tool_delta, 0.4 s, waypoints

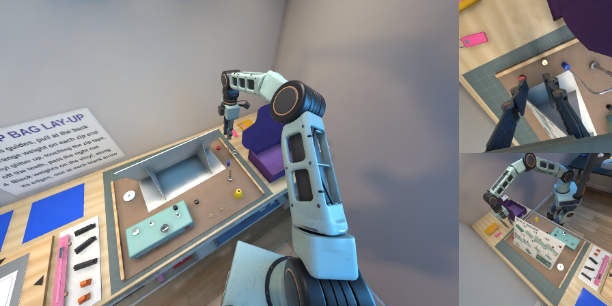R -11 547 610, -7 100 -4, 37 -1 -93, 32. Base. Camera 1525, 0 75 66, 100 0 0

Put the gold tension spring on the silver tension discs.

R504530612499499482500
